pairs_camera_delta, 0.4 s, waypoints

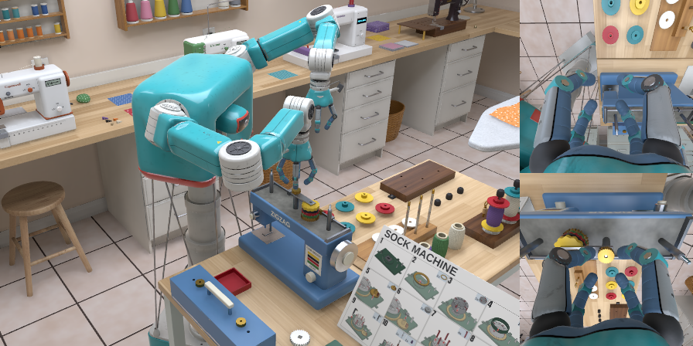R 103 20 1514, 1 87 48, 13 -48 87, 41, tips 0 -27 123, 27 0 123, 0 27 123, -27 0 123. L 184 -150 1699, 1 87 49, 99 6 -12, 41, tips 0 27 123, 28 0 124, 0 -27 123, -28 0 123. Base. Camera 1058, 0 -87 -49

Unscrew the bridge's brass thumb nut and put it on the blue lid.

R: position x=+0 y=+24 z=+13 rotation rx=+0.4 ry=-0.2 rz=-0.4 grip=+1 thumb thumb_x=+0 thumb_y=+0 thumb_z=+0 index index_x=+0 index_y=+0 index_z=+0 middle middle_x=+0 middle_y=+0 middle_z=+0 ring ring_x=+0 ring_y=+0 ring_z=+0 | L: position x=+0 y=+0 z=+0 grip=+1 thumb thumb_x=+0 thumb_y=+1 thumb_z=+0 index index_x=+0 index_y=+0 index_z=+0 middle middle_x=+0 middle_y=+0 middle_z=+0 ring ring_x=+0 ring_y=+0 ring_z=+0 | base forward=+0 left=+0 turn_left=+0.0
